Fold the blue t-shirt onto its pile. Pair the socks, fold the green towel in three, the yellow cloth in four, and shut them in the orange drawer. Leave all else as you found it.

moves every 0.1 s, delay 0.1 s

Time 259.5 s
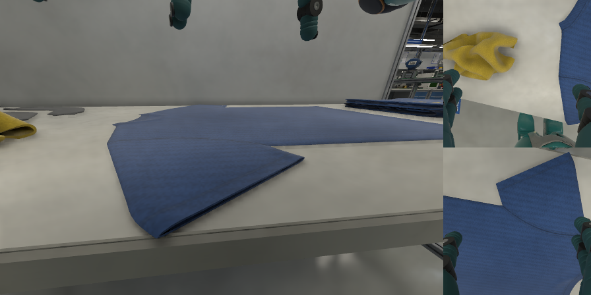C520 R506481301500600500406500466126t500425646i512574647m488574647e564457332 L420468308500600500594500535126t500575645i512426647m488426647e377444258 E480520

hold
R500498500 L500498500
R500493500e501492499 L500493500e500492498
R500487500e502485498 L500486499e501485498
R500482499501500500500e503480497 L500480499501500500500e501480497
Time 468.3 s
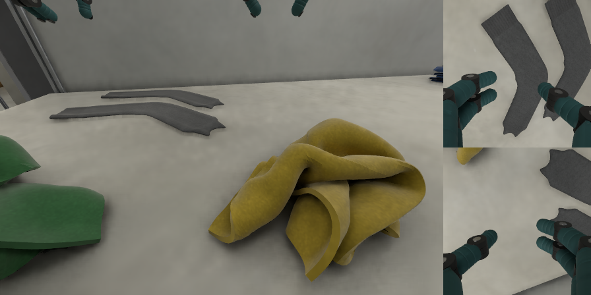C532 R517485333499599511403496526045t500468646i512530647m488531647e585445302 L430485338497598518529484594047t500533646i512469647m488468647e379446279 E500532

R492505507499504501500 L494506508500482498500
R492505507499503501500 L494506509500482497500
R491506506499503501500 L494505509500482497500
R491506506499504501500 L495505509501481497500
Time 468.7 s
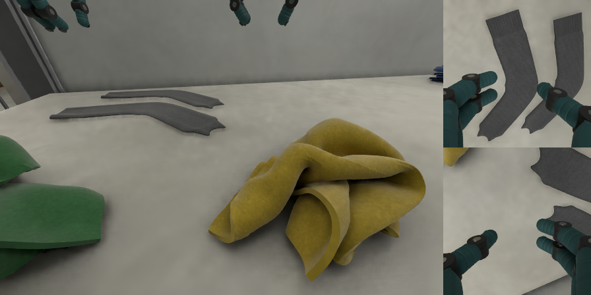C532 R514487336498600509405495530045t500468646i512530647m488531647e582446304 L428488341496599517504483599046t500532646i512469647m488469647e379447280 E500532

R491506507499504501500 L495506509501481497500
R492506507500504500500 L495506509500482497500
R491506507500504500500 L495506509501483497500
R491506507500504500500 L495506509501483497500
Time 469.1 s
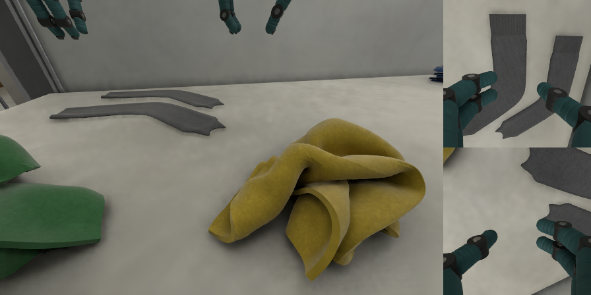C532 R510490338498600508407495536045t500468646i512530647m488531647e578447305 L426490345496599516476483596046t500532646i512469647m488469647e380448281 E500532

R491507507500504500500t500501500 L495506509501482497500t500499500i500501500m500501500
R492507507500504501500 L496506509501482497500
R492507507500504501500e492501502 L496506509501483497500
R491507507500504500500e490500502 L496506509501483497500
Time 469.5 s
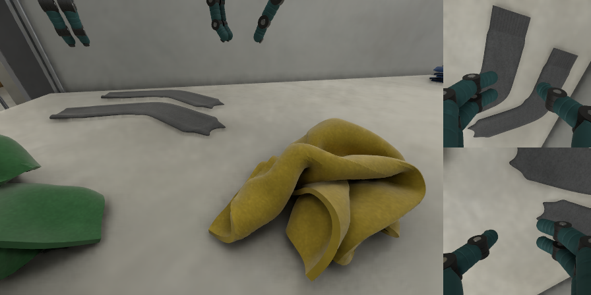C532 R506493342498600508409495542045t500469646i512530647m488531647e573449307 L424493349496598517450483585045t500532646i512470647m488469647e380450282 E500532

R491506507500504500500e490502502 L495507509501482497500
R491507507500504500500e490503502 L495507509500482497500
R491507507500504500500i500499500m500499500 L495507509500482497500
R491508507500504500500 L496507509501483498500
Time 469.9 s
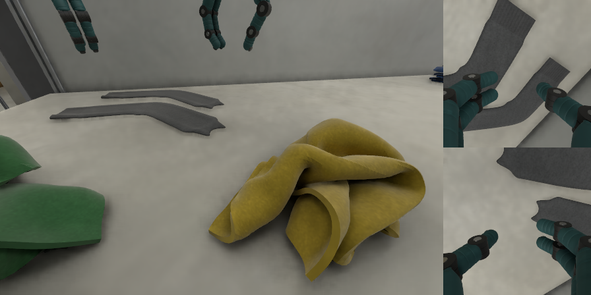C532 R502496345499600507412495548044t500469646i512530647m488531647e569450308 L422496353496599516428486568045t500531646i512470647m488470647e382451284 E500532

R492508507500504500500 L496507509501483498500
R492508508500503500500 L496507509501483497500
R491508508500503501500 L496507509501482497500
R491508507500504501500 L496507509501482497500
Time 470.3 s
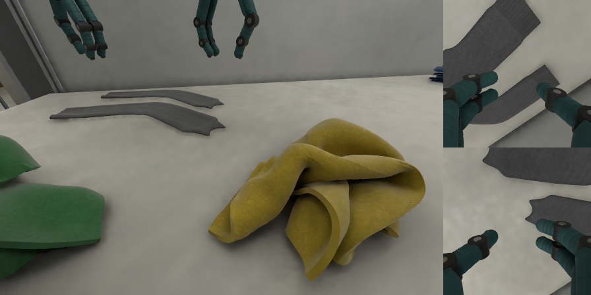C532 R498500348499600507415495552044t500469646i512530647m488530647e563451308 L420499357496599516412488546045t500531646i512470647m488470647e383453286 E500532

R492508507500504500500 L496508509501483497500t500499500i500501500m500501500
R492509508500504500500 L496508509501483497500
R491509508500504500500 L496507509501482497500
R492509508499504500500 L497507509501482497500
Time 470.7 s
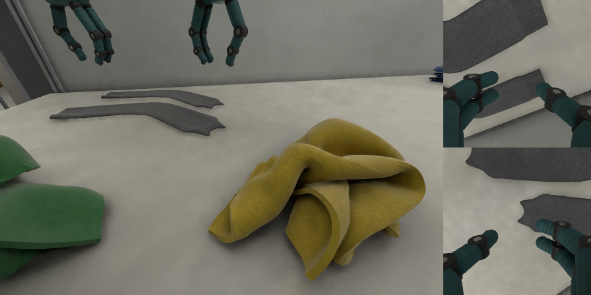C532 R494504352499600506419495558044t500469646i512530647m488530647e557454309 L418503362496599516402493517043t500531646i512470647m488470647e385456288 E500532

R491509508500504501500 L497508509501483497500e505501505
R491509508500504501500 L497508509501483497500
R492509508500504500500t500501500m500499500 L498507509501482497500
R492510508500504500500 L498509509501482497500
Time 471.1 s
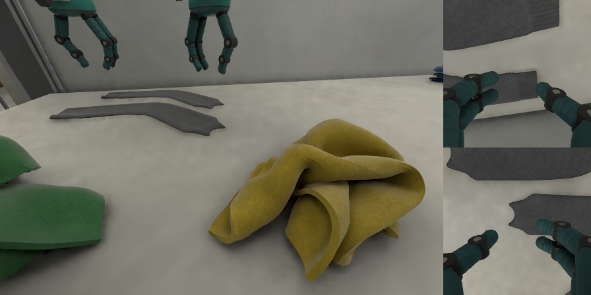C532 R490508355499600505423496563043t500469646i512530647m488530647e550456309 L416506366496599516401497490043t500531646i512471647m488470647e387457290 E500532

R492509507500504500500 L497508509501484497500
R495505504 L498504506501490499500
L500501502
L500500500500500500500
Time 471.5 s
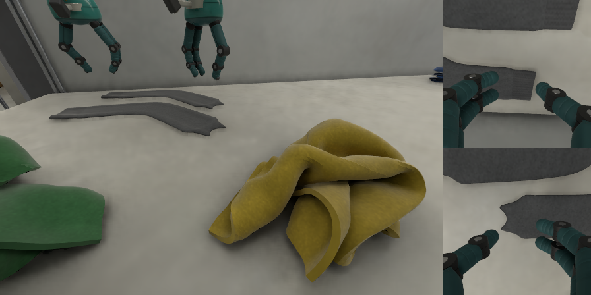C532 R487511357499600505425496566043t500470646i512530647m488529647e546457309 L416508368495598517403500474043t500531646i512471647m488470647e389458291 E500532

hold
hold
R497504504499500500500 L499506506499500500500
R495508507 L498511512497500499500
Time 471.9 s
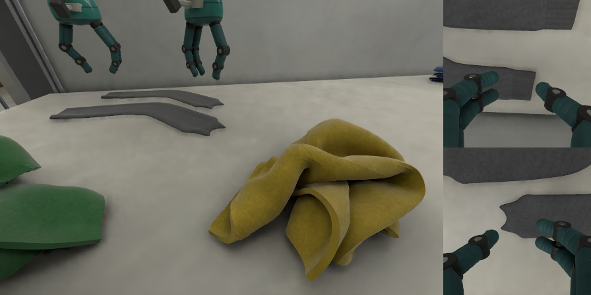C532 R487511358499600505425496566042t500470646i512530647m488529647e547457309 L416509369496599517403500475043t500531646i512471647m488470647e389458291 E500532

R494510507498500500500 L499514515496500499500
R495510507498501499500 L499513514497500499500
R495509506 L499513512497500500500
R495509505499500500500 L498512511497500500500
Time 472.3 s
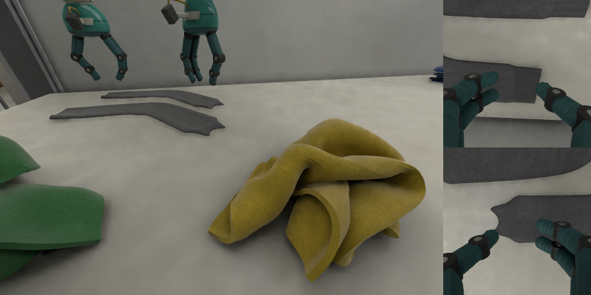C532 R485515361499600502426498567042t500470646i512530647m488529647e539459307 L415514375498599511403500475043t500531646i512471647m488470647e396461296 E500532

R497511504498500500500 L498513510497500499500
R498511503 L498513509497500499500
R498511503 L498512508498500500500
R498512502 L499511507498500500500
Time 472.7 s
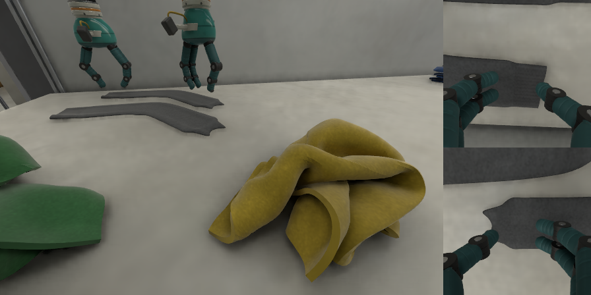C532 R483520362499600500426500567042t500470646i512530647m488529647e533461306 L414520379499600506403501475043t500531646i512471647m488470647e405463301 E500532

R499512501 L498512506498500500500
R499511501 L499511505498500500500
R500507501 L499507502
hold
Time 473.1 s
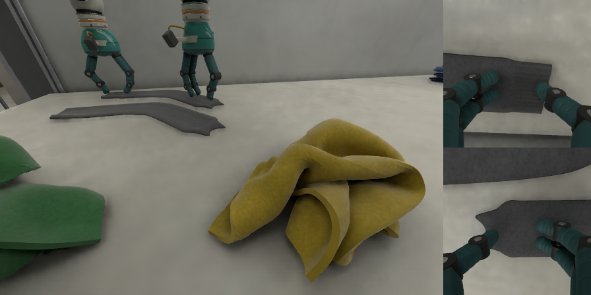C532 R483525363499600500426500567042t500470646i512530647m488529647e530464305 L414525381500600503403500475043t500531646i512471647m488470647e415465305 E500532

L499500500
hold
hold
R500501500
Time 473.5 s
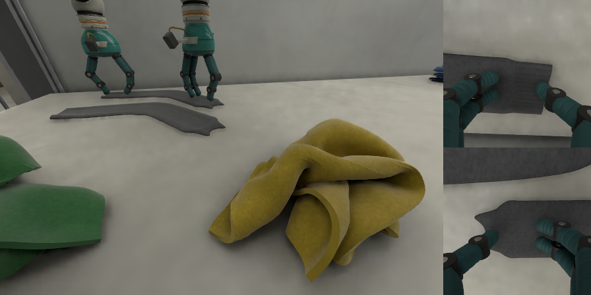C532 R483525363499600500426499567042t500470646i512530647m488529647e530464305 L414525381499600503403500475043t500531646i512471647m488470647e415465305 E500532

R500502500 L500501500
R500503500 L500503500
R500503500 L500504500
R500503500 L500504500
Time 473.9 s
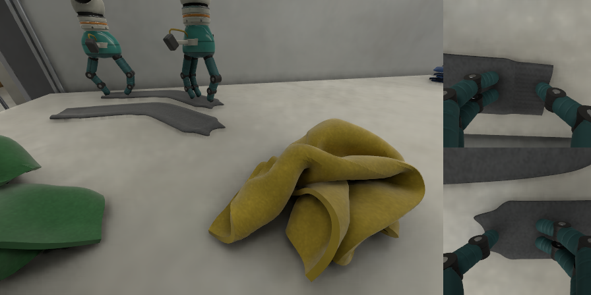C532 R483526363499600500426499567042t500470646i512530647m488529647e530465305 L414526381499600503403500475043t500531646i512471647m488470647e415466305 E500532

R500503500 L500503500
R500504500 L500503500
R500504500 L500503500
R500503500 L500504500
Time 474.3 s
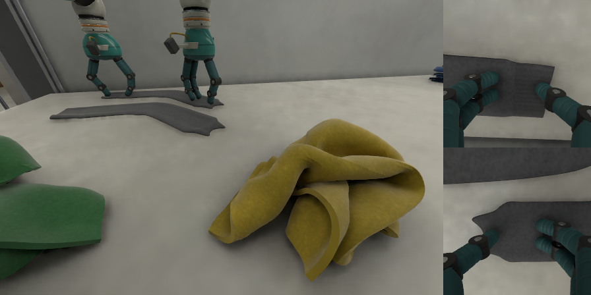C532 R483527363499600500426499567042t500470646i512530647m488529647e530466305 L414527381499600503403500475043t500531646i512471647m488471647e416466305 E500532

R499503500
R499504500i500499500
hold
Rt500500499 Lt500499500m500501500
hold
R500503500499500499500 L499503500t500499499
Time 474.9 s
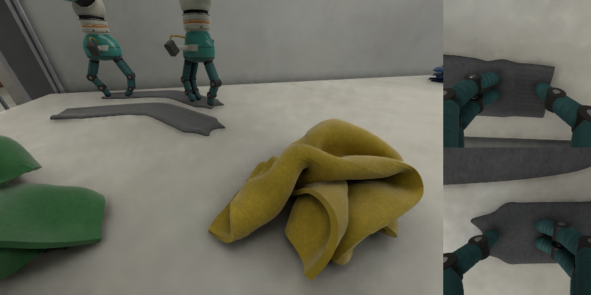C532 R483528363499600501426499567042t500470645i512529646m488529646e530466305 L414527381500600504403500475042t500530646i512471646m488471647e416467305 E500532

hold
hold
hold
Ri500500501
Rt500503501i500498501m500498501 Lt500498500i500502500m500502499
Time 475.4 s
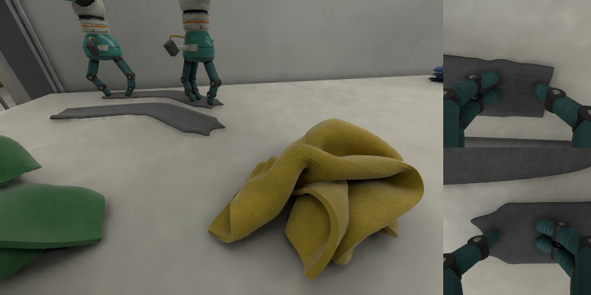C532 R483528363500600500426500567042t500470645i512529646m488529646e529466304 L414527381500600504403501475041t500530645i512471646m488471647e416467305 E500532

R500503501t500508499i500494499m500494499 L500503500t500494499i500505499m500506499
R499503501t500517495i500487497m500487497 L502504501t500486496i500511497m500512497
R498503501t500526489i500479493m500479493 L502504501t500477492i500519495m500519495
R498502501t500522491i500481495m500481494 L502503501t500474489i500522493m500522492
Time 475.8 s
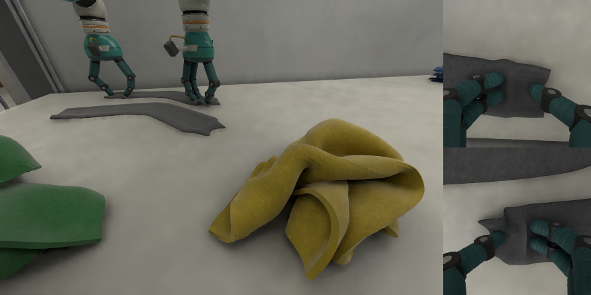C532 R482529363500600500426500567020t500482642i512520644m488520645e527466304 L414527382500600503403501475024t500520642i512479644m488479645e416467305 E500532

R499501502t500512496i500488497m500488497 L502502500t500482493m500517495
R499502502t500500503i500497501m500496501 L503501501t500494500i500508499m500508499
R498503501t500495505i500500502m500501503 L502502501t500501503i500503501m500502501
R498503501t500494504i500502502m500502502 L503502501t500503504i500501502m500500502
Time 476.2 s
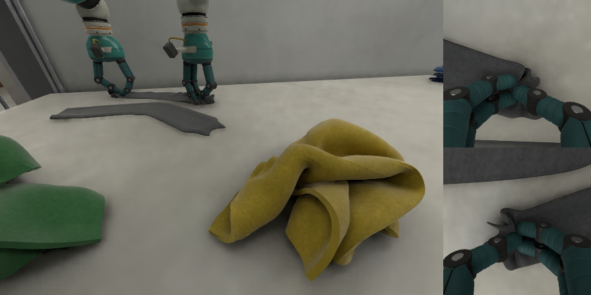C532 R482529364500600500426500567000t500496638i512507642m488506642e522466302 L415528382499600503403500475000t500504638i512491642m488493642e418467305 E500532

R499504501t500494504i500504503m500504503 L502504501t500504504i500500502m500499502
R499504501t500491504i500508503m500508503 L502504501t500505504i500498502m500498502
R499504501500500500500t500489505i500510504m500510504 Lt500505503
Rt500488505i500510504m500510504 Lt500505503i500498502m500498502
